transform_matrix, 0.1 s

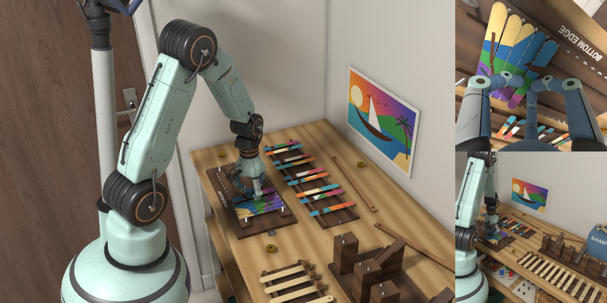R 306 178 813, 0 0 -100, -1 100 0, 10, tips 0 -21 134, 6 5 132, -7 6 132. Base. Camera -3 -901 1691, 19 82 -54, 95 -28 -10
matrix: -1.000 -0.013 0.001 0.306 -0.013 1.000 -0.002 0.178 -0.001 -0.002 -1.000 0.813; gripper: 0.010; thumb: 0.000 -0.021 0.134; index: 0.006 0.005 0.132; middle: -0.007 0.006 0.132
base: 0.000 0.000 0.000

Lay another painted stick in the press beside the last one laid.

matrix: -1.000 -0.010 0.002 0.306 -0.010 1.000 -0.001 0.178 -0.002 -0.001 -1.000 0.812; gripper: 0.000; thumb: 0.000 -0.017 0.131; index: 0.003 0.002 0.129; middle: -0.004 0.002 0.129
